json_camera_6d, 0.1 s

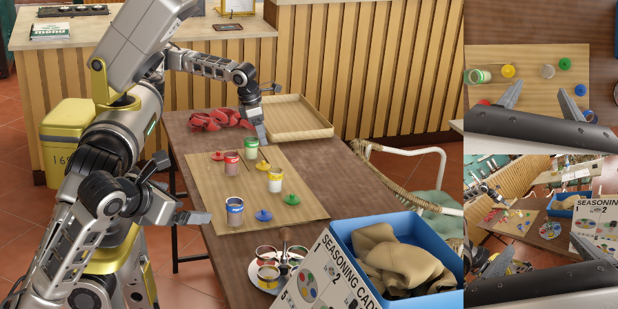R -93 90 1091, 54 13 83, 73 42 -54, 110. L 96 -58 1783, 30 85 44, 0 46 -89, 70. Base. Camera 949, 2 -89 -46
{"right": {"position": [-0.093, 0.090, 1.091], "rotation": [0.417, -0.899, -0.135, 0.730, 0.419, -0.540], "gripper": 0.110}, "left": {"position": [0.096, -0.058, 1.783], "rotation": [0.955, -0.266, -0.133, 0.005, 0.461, -0.887], "gripper": 0.070}, "base": [0.000, 0.000, 0.000]}

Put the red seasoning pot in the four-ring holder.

{"right": {"position": [-0.093, 0.090, 1.091], "rotation": [0.417, -0.899, -0.135, 0.730, 0.419, -0.540], "gripper": 0.110}, "left": {"position": [0.059, -0.055, 1.829], "rotation": [0.933, -0.354, -0.067, 0.113, 0.463, -0.879], "gripper": 0.070}, "base": [0.000, 0.000, 0.000]}
